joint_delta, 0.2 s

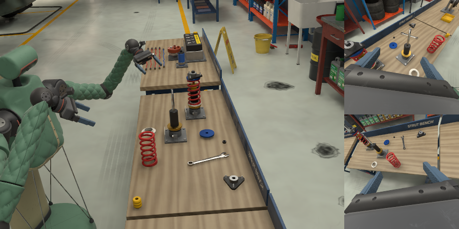R joints 65 54 -22 139 -94 88 41, 559 -196 1157, 58 55 -61, 60 -79 -13, 110. L joints 5 64 38 126 -87 78 -13, 588 522 1112, 74 -45 -50, -59 -79 -17, 110. Torso joints 508. Base. Camera 1320 -1375 1825, -28 85 -45, 96 28 -7

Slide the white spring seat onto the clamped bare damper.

R503498498501499502502500 L499498503499501502498500 B492526501
